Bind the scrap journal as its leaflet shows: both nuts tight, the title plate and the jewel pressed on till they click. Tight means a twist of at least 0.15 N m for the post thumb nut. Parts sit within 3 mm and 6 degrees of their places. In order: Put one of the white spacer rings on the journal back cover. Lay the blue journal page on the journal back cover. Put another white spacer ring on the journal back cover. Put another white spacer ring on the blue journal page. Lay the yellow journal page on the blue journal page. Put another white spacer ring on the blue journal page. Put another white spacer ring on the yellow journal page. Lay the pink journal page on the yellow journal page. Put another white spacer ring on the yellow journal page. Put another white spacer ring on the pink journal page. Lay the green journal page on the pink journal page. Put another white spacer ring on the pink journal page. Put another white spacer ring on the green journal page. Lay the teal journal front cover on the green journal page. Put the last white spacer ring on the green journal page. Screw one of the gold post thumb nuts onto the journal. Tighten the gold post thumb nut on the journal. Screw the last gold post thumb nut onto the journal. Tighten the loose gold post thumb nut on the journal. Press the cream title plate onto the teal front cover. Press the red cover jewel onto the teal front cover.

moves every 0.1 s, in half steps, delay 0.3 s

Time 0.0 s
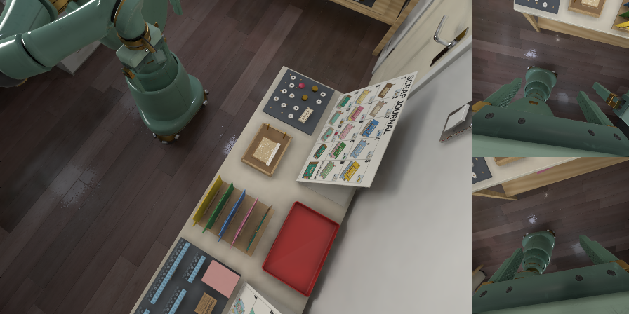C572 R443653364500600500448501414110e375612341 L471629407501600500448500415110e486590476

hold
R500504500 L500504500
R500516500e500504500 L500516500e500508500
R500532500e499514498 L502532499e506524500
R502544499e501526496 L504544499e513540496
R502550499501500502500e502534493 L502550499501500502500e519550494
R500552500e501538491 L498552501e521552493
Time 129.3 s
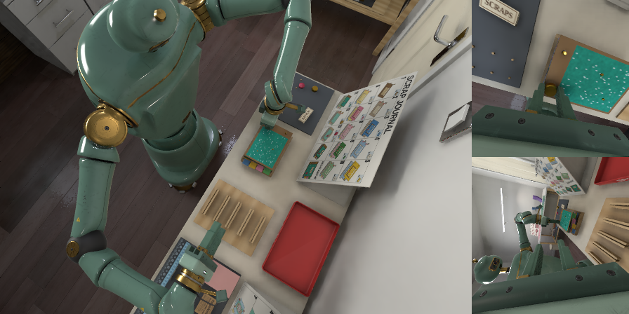C572 R489677263544521587524591466030e402677249 L530716355499600500450499414023e543640423

L501498502499522498500
hold
hold
L501498502500498500515
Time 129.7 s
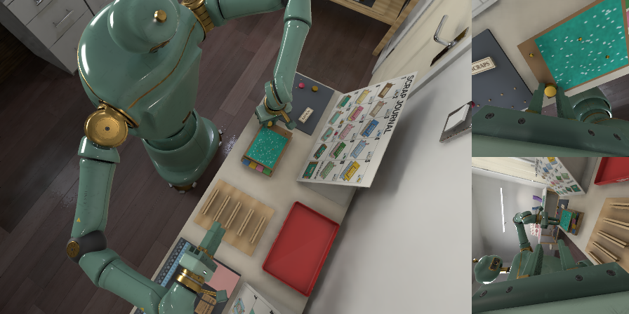C572 R489677262545521587524591466030e402677249 L530716355500600500406500467023e542637422

L501498502500498500509
hold
hold
L500498500500492500500
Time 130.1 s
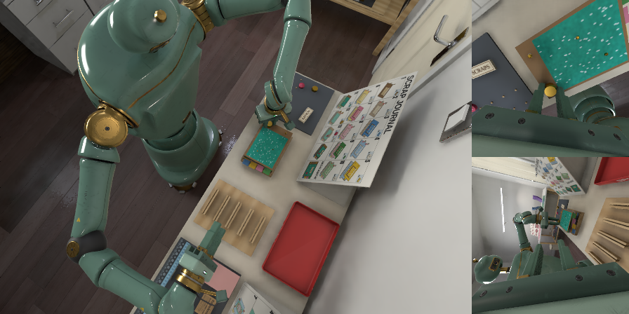C572 R489677262545521587524591466030e402677249 L530716355500600500405500468034e543637423

L500498500500454500500
L498500501500410500500
L498500501502392499500
L498498501502388499500
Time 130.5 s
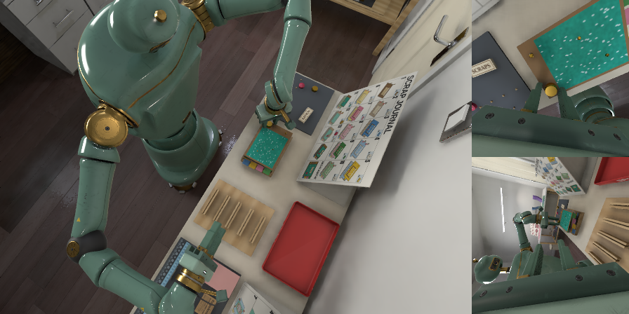C572 R489677263544521587524591466030e402677249 L531715355500600500406500466032e542637423

L498498501500388500500
L501500502500388500500
L501500502500388500500
L498500501499388498500
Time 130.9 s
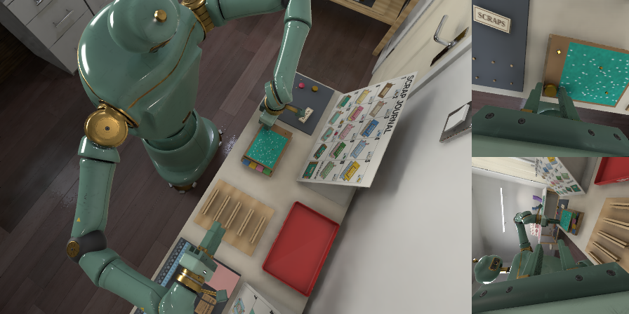C572 R489677263544521587524591466030e402677249 L531715355500600500456500410032e543639423

L498500501499388498500
L498498501500386500500
L500498500500388500500
L500500500500388500500
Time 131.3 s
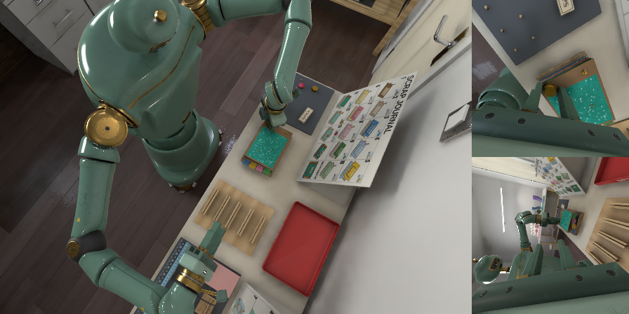C572 R489677263544521587524591466030e402677249 L531716355500600500540500408032e544642423

L498500501500388500500
L498498501502388499500
L499500503502392499500
L500500500499394498500
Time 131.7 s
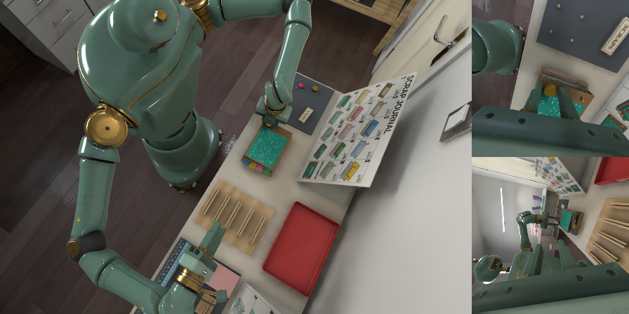C572 R489677263544521587524591466030e402677249 L531716355500600500596500472032e545645424

L498500501500394500500
L498498501500390500500e501508504
L501498502502388499500
L501498502502388499500
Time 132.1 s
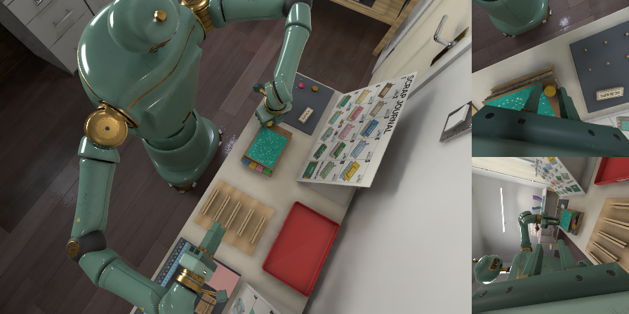C572 R489677263544521587524591466030e402677249 L531716355500600500585500553032e546649425

L498500501500388500500
L498500501500388500500
L498500501502388499500
L498500501502388499500
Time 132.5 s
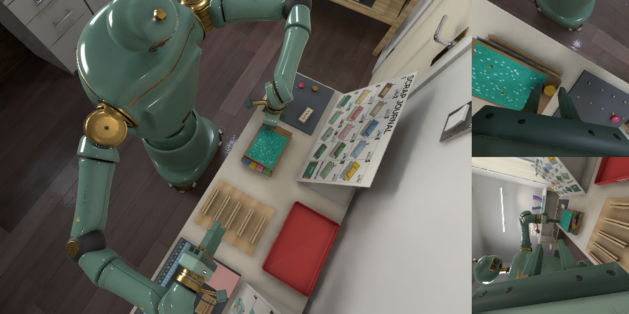C572 R489677263544521587524591466030e402677249 L531715356500600500516500599032e546651425

L498500501500388500500
L500498500500388500500
L500498500502388499500
L498500501502396499468
